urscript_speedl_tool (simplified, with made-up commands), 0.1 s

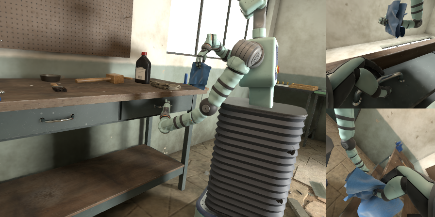R 241 39 1419, 0 100 0, -73 0 -68, 1, tips 13 31 104, 16 45 105, 4 45 105. L 50 306 1381, -5 9 99, 0 100 -9, 32, tips 13 -16 104, 17 -61 105, 4 -62 105. Base. Camera 1085, 2 23 97, 100 -9 0

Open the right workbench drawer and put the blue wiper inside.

right: speedl(in_tool([0.000, 0.000, 0.000, 0.00, 0.00, 0.00]), a=5)
right: rq_move(255)
right: set_thumb([0.000, 0.000, 0.000])
right: set_index([0.000, 0.000, 0.000])
right: set_middle([0.000, 0.000, 0.000])
left: speedl(in_tool([0.000, 0.000, 0.000, 0.00, 0.00, 0.00]), a=5)
left: rq_move(175)
left: set_thumb([0.000, -0.012, 0.000])
left: set_index([0.000, 0.012, 0.000])
left: set_middle([0.000, 0.017, 0.000])
set_base([0.000, 0.000, 0.00])
